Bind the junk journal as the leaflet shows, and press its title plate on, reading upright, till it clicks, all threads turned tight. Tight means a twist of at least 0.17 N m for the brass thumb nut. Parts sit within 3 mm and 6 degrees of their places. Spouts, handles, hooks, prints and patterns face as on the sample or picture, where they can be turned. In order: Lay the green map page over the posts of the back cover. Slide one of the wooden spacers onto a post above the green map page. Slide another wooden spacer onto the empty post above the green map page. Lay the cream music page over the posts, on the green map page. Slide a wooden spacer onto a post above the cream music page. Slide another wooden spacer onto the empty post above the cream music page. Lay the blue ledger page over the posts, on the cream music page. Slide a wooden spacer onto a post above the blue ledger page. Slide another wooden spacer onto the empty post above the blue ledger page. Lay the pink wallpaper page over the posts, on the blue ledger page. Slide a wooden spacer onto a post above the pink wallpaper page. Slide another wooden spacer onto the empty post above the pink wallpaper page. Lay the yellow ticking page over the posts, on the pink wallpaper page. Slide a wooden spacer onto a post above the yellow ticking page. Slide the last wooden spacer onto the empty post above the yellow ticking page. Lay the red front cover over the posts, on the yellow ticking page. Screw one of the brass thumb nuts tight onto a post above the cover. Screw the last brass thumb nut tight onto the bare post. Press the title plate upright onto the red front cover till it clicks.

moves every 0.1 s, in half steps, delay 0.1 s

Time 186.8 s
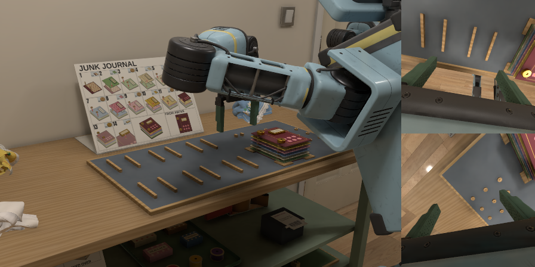C519 R612600600500600500402500481110e682542634 L528599540501600501581499558110e495544469

done
